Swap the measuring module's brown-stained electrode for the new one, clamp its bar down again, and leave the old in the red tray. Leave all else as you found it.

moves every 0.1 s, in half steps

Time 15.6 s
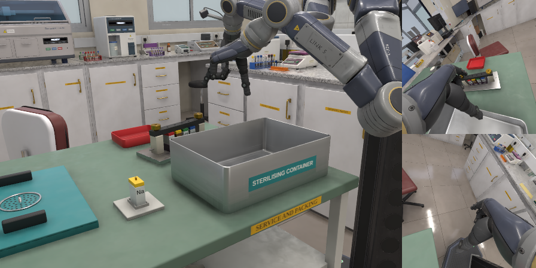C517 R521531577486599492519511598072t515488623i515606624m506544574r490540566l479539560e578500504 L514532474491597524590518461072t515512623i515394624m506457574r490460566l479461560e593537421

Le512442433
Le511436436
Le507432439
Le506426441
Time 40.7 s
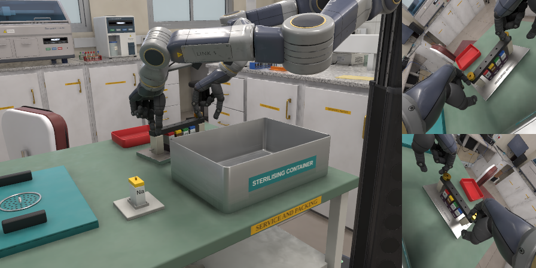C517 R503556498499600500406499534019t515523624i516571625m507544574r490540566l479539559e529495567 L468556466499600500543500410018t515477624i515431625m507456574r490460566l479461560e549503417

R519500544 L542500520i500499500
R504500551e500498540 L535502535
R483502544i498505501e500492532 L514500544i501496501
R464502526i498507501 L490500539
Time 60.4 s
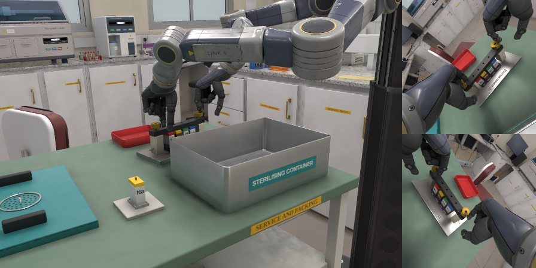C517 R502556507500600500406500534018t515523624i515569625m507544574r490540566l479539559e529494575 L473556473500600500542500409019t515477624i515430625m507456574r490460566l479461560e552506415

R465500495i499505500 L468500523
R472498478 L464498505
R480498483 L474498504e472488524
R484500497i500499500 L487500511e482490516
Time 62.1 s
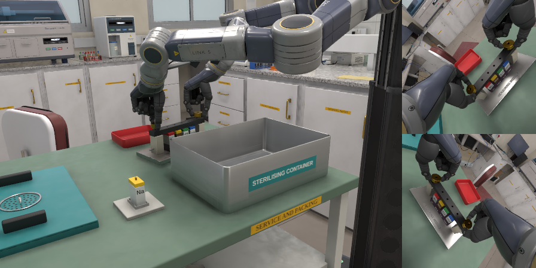C517 R495556504500600500406500534011t515528624i515565625m507544573r490540566l479539559e529494573 L466557477500600500542500409010t515471624i516435625m507456572r490460564l479461558e545504422

Rt501512497i502489496m500500497r500500497l501500497 Lm500500497r500500497l501500497
R503500501500498500500i501489497m500500497r500500497 L503496501500498500500m500500497r500500497l500500498
R503498501500486500500m500500497r500500497l501501498 L503496501500486500500m500500497r500500497l500500498
R503498501500470500500m500500497r500500497l500500498 L503498501500470500500
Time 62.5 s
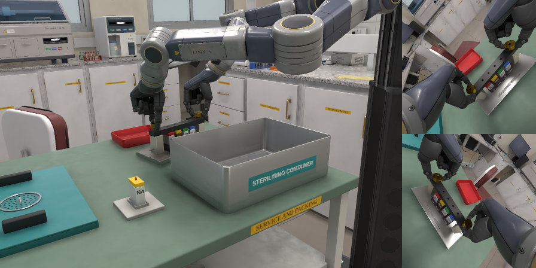C517 R495556504500600500405500530010t515529624i515564625m507544569r490540562l479540556e529494574 L466556477500600500546500411010t515471624i516435625m507456568r490460560l479461555e546504421

R501498504500448500500m500500497r500500497l500500498e502484550 L503498503500448500500m500500497r500499497l500499498
R501498504500430500500m500500497r500500497l500500498 L503498503498432501500
R503498503500424500500e510484570 L503498503498424501500m500500497l500499498e521526493
R503500501498422501500m500500497r500501498l500501498 L503498503500420500500m500500497r499499498e514542510
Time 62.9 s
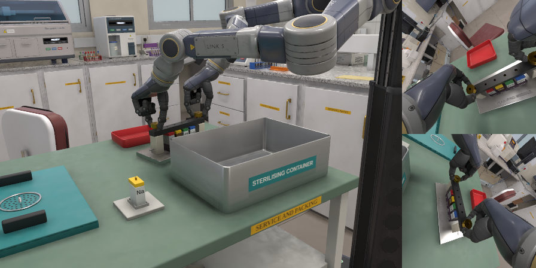C517 R495556504500600501402500482010t515529624i515564625m507544566r490540558l479540553e530491587 L466557477500600499582499442010t515471624i516435625m507456565r491459558l479460552e551506417

R501500502498420501500 L501498502500418500500
R501500504500420500500e512476549 L501498502500420500500
R503500503500426500500m500501499r499501499l500501499e506466532 L503498501500426500500t502488497i501511497m500499499r500498499l500499499
R501498502497434499500 L503498501500434500500
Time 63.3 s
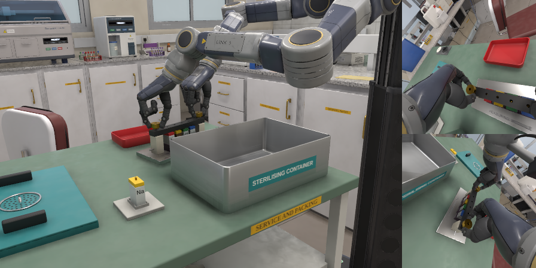C517 R495557505500600501428501430010t515529624i515564625m507544563r490541557l478541552e532485597 L466556477500600500600500498010t515471624i515436625m507456563r490458556l478459551e549511421

R499500503497440499500e503492510 L501498502498438501500
R499500503500442500500r500502499 L501500502497440499500
R501498502500442500500 L503500501499440498500e469496548
R500498500497444499500 L503500501499444498500
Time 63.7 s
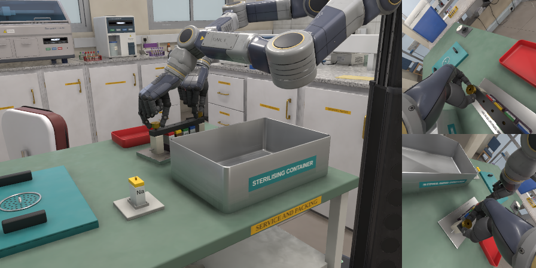C517 R495556505500600501466501406011t516529624i515564625m507545563r490543556l478542551e533487598 L466556477500600501590500543011t515471624i515436625m507455562r490457556l478458551e544512429

R500500500498454501500 L503500501497454499500
R503498501498466501500t499512497 L503500501497466499500
L503496501
R500494500 L503494501500496500500
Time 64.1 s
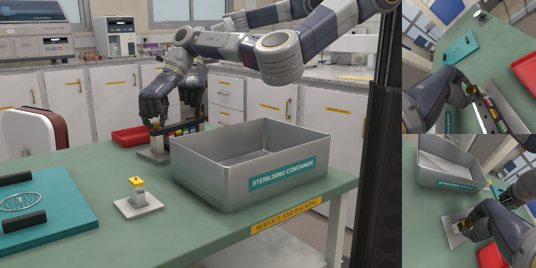C517 R495556505499600500491499400011t516529624i515564625m507545563r490543556l478542551e533493597 L466556477500600500577500564011t514471624i515436625m507455562r490457556l478458551e540511435

R500494500502500499500 L503494501
R500494500 L503494501
R502496499500500500500
L502498499
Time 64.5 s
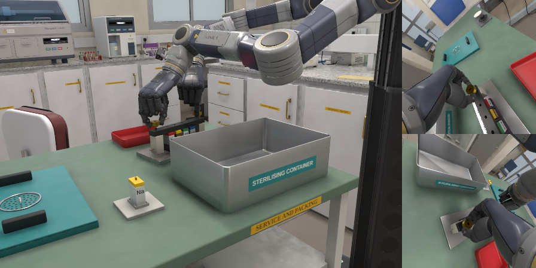C517 R495556504500600500491500400011t515529624i515564625m507545563r490543556l478542551e533492597 L466555477500600500577500564011t515471624i515436625m507455562r490457556l478458551e540511436

R504498501
hold
R503498501
hold
L504498501
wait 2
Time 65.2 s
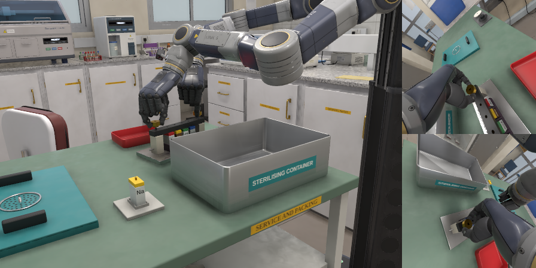C517 R495555504500600500491500400011t515529624i515564625m507545563r490543556l478542551e533492597 L466555477500600500577500564011t515471624i515436625m507455562r490457556l478458551e540511435

R506482498500504500500 L502480499500502500500
R509472495500510500500 L501464496500506500500
R516486484500522500500 L494472487500520500500e501482479
R524510475500534500500e494472494 L487492479500534500500
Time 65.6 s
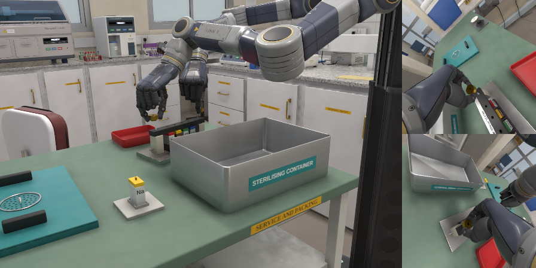C517 R497553502500600500479500402011t515529624i515564625m507545563r490543556l478542551e533489597 L465550475500600500583500555011t515471624i515436625m507455562r490457556l478458551e540509433

R529524467500542500500e487462479 L482514470500544500500
R532534464500546500500e486478469 L479532467500548500500
R534538464500550500500e491516465 L479540467502550499500
R534538464500552500500 L477540468502552499500
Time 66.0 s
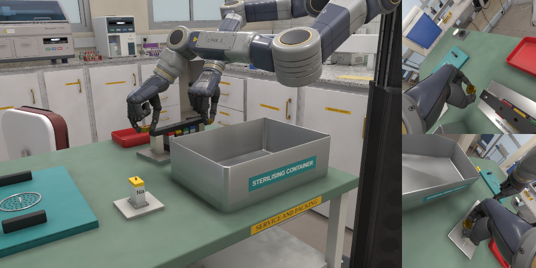C517 R504561494500600501446501416011t515529624i515564625m507545563r490543556l478542551e530486592 L460557467501600500598499521011t515471624i515436625m507455562r490457556l478458551e546510424

R535538465498552501500 L479542469501552502500
R533538466499552503500 L479544469501552502500
R529534467499548503500 L480544471501548502500
R526534470500542500500e502544442 L483546474501542502500t503488497
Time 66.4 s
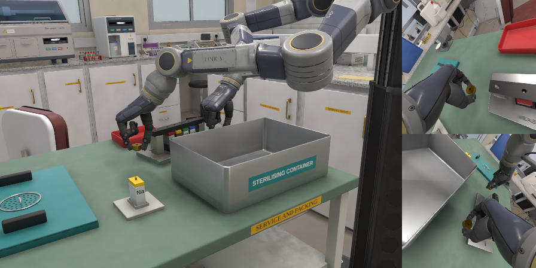C517 R511569487500600500419500441011t515529624i515564625m507545563r490543556l478542551e530497581 L455568460501600499599499484011t515471624i515436625m507455562r490457556l478458551e551512421

R517536482500528500500e504532454 L491548484501526502500e498510507
R510538492501514502500e506526475 L497544497e497510511
R506532500e506520487 L501532502500502500500
R503522503500502500500e504512494 L503522503
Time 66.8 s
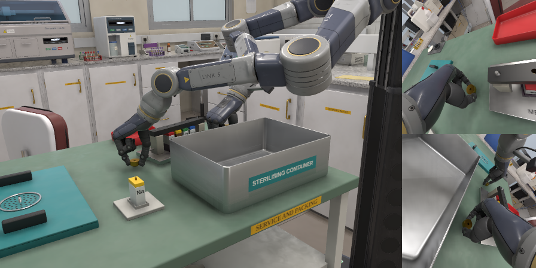C517 R512577485500600500414500449011t515529624i515564625m507545563r490543556l478542551e532503574 L453577459501600500597499476011t517471624i515436625m507455562r490457556l478458551e551514423

R501510504 L505510503
R503502501
hold
R503500501
hold
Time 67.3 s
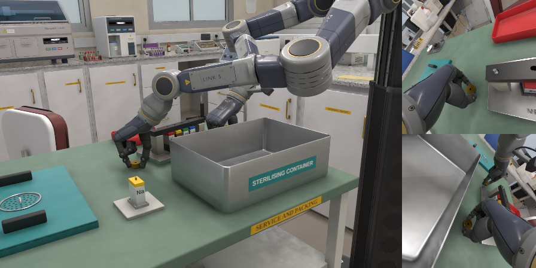C517 R512578485500600500414500450011t515529624i515564625m507545563r490543556l478542551e532504574 L454578459500600500597500476011t517471624i515436625m507455562r490457556l478458551e551515423

Lt500488496
L501498502
hold
L501498504
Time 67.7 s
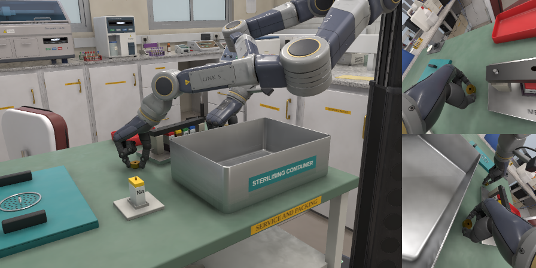C517 R512578485500600500414500450011t515529624i515564625m507545563r490543556l478542551e532504574 L454578459500600500597500476011t516471624i515436625m507455562r490457556l478458551e551515423

hold
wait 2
Rt500507498i501494498 Lt501493499i501506499
Rt500501500i500499500 Lt500499500i500501500
Rt500499500i500501500 Lt500501500i500499500
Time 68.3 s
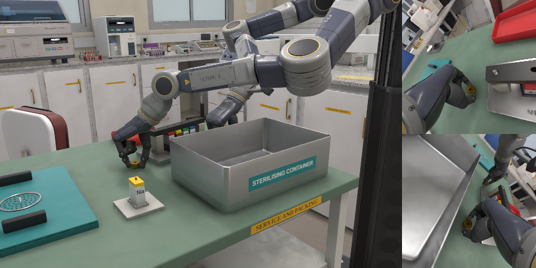C517 R512578485500600500414500450012t515528624i515565625m507545563r490543556l478542551e532504574 L454577459500600500597500476012t515472624i515435625m507455562r490457556l478458551e551515423

Rt500497500i500503500 Lt500502500i500497500
Rt500496500i500504500 Lt500503500i500496500
Rt500493500i500508500m500499502r500499502l500499501 Lt500507500i500492500m500501502r500501502l500501501
Rt500487500i500514500m500499506r500498504l501498503 Lt500510500i500487500m500501507r500502504l500501504
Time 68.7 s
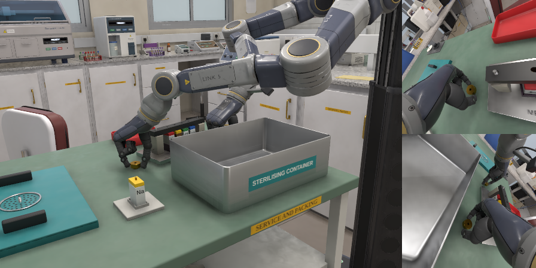C517 R512578485500600500414500450020t515523624i515571625m507544564r490542557l478541552e532504574 L454578459500600500597500476020t515477624i515429625m507456564r490458557l478459551e551515423

Rt500487500i500514500m499498507r500497505l501498505 Li500487500m500502507r500503505l500501503
Ri500511500m499499507r500499506l500500504 Lt500505500i500490500m499501507r500501506l501501505
R503498501t500499500i500506500m500500505l500500503 Li500497500m499500505
Rt500502500r500501503 Li500501500m500499504r500499503l500500503
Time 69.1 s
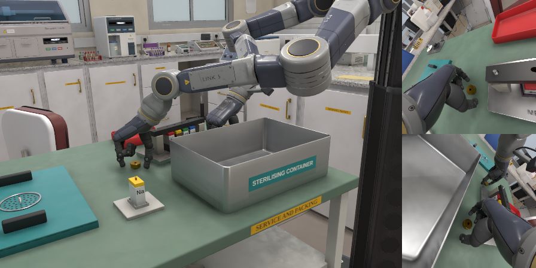C517 R512578485500600501414500450036t515513624i515584625m506543573r490541563l478540557e532504574 L454578459500600500597500476032t515484624i515418625m506457572r490459563l479460557e551515423

R503496501i500499500m500501502r500500502l500500502 L503496501t500501500r500500502l500500502
R503486501i500495500r500500502 L503494501i500503500m500500501r500500502
R503468501t500501500
R499454504499494503500l501500501 Lr500501501l501500501
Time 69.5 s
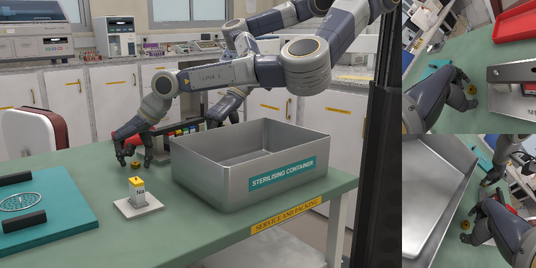C517 R512573485500600500414500449032t515515624i515580625m506544574r490541566l478540558e531502574 L454577459500600500597499476031t515485624i515421625m506456574r490459565l478460558e551515423

R495446510500480506500i500498500e490462526 Li500501500
R492448515501466508500e490454535 Ll500501501
R487460519499456511500l500499501e495452548
R486470521500448513500
